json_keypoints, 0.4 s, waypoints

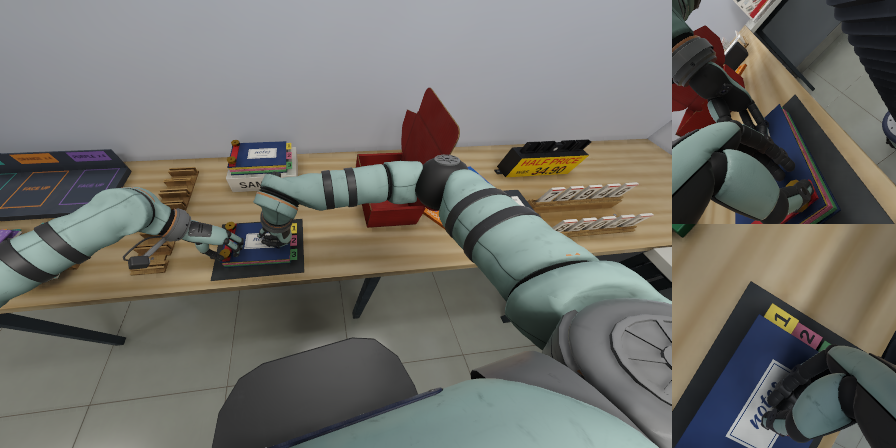R 464 64 52, 34 71 -62, -26 -56 -79, 4, tips 13 31 105, 18 48 105, 3 46 105. L 436 156 55, 0 0 -100, 3 100 0, 19, tips 22 -29 102, 18 -61 105, 3 -62 105. Base. Camera 135 -21 545, 54 -17 -82, -25 -97 3
{"right": {"points": [423.5, -21.3, 125.6, 467.1, 70.6, 60.9, 460.8, 57.3, 42.2], "thumb": [12.6, 30.6, 104.8], "index": [17.8, 47.7, 105.1], "middle": [3.4, 46.2, 105.2]}, "left": {"points": [436.6, 156.2, 174.6, 437.1, 176.0, 54.6, 435.9, 136.7, 54.6], "thumb": [22.0, -29.4, 101.6], "index": [17.7, -60.9, 105.4], "middle": [3.1, -61.7, 105.4]}, "base": [0.0, 0.0, 0.000]}

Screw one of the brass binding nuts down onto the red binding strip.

{"right": {"points": [423.3, -21.2, 116.0, 468.8, 74.6, 56.7, 458.6, 53.1, 26.6], "thumb": [12.2, 30.7, 104.0], "index": [17.8, 48.5, 105.5], "middle": [1.4, 76.2, 110.2]}, "left": {"points": [440.8, 158.9, 169.1, 423.3, 181.2, 49.5, 456.0, 138.9, 48.8], "thumb": [11.4, -16.4, 104.5], "index": [17.7, -60.7, 104.9], "middle": [3.2, -59.8, 105.8]}, "base": [0.0, 0.2, 0.000]}
